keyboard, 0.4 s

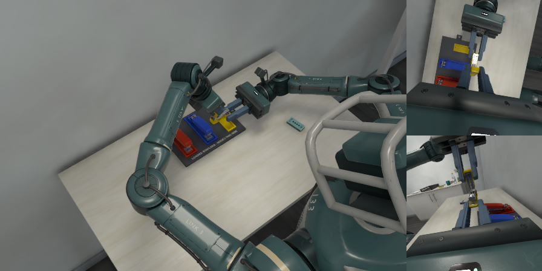R 61 995 788, -81 -1 -58, -58 -1 81, 18. L 27 934 764, 36 90 25, 58 0 -81, 18. Base. Camera 1124, -1 81 58, 100 1 0

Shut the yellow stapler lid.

R> x5 L> d12 f6 w9 k5 j7 x1
